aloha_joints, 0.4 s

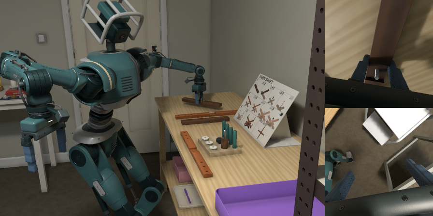R joints 44 123 -53 84 113 -88 -31, 197 -670 274, 0 0 -100, 0 -100 0, 110. L joints 116 101 -131 70 90 -74 136, 256 695 40, 0 0 -100, 26 97 0, 40. Torso joints 368. Base. Camera 781 -1296 659, -35 89 -31, 93 36 -3
[2.025, 1.765, -2.289, 1.224, 1.578, -1.289, 2.371, 0.36, 0.768, 2.149, -0.934, 1.469, 1.980, -1.541, -0.550, 1.00, 0.368, 0.000, 0.000, 0.000]

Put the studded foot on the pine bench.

[1.989, 1.726, -2.350, 1.194, 1.650, -1.206, 2.371, 0.27, 0.770, 2.149, -0.937, 1.471, 1.980, -1.538, -0.549, 1.00, 0.369, 0.000, 0.000, 0.000]
